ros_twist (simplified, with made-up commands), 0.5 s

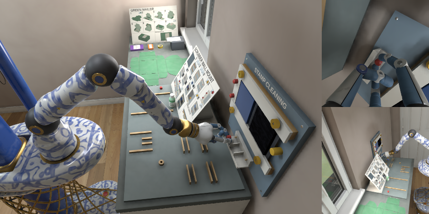R 755 -37 124, 89 1 -45, 45 0 89, 26, tips 0 28 102, 16 8 149, -16 9 149. Base. Camera 470 -552 801, 3 74 -67, 100 -8 -4

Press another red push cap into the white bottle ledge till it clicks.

twist: {linear: {x: 0.019, y: 0.000, z: -0.009}, angular: {x: -0.01, y: -0.03, z: -0.01}}
gripper: {position: 0.024}
thumb: {thumb_x: 0.000, thumb_y: 0.000, thumb_z: 0.000}
index: {index_x: 0.000, index_y: 0.000, index_z: 0.000}
middle: {middle_x: 0.000, middle_y: 0.000, middle_z: 0.000}
cmd_vel: {linear: {x: 0.000, y: 0.000}, angular: {z: 0.000}}
